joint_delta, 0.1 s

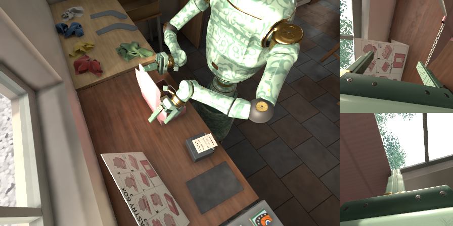R joints 44 29 -72 113 -26 -86 20, 543 -91 318, 99 2 15, -15 0 99, 0. L joints 75 37 -87 101 45 -79 12, 610 161 229, 78 1 -63, -63 -2 -78, 108. Torso joints 388. Base. Camera 737 533 950, -23 -45 -86, -86 50 -4

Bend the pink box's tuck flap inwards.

R471507492520480485506500 L500498500497500502498500 B500500500
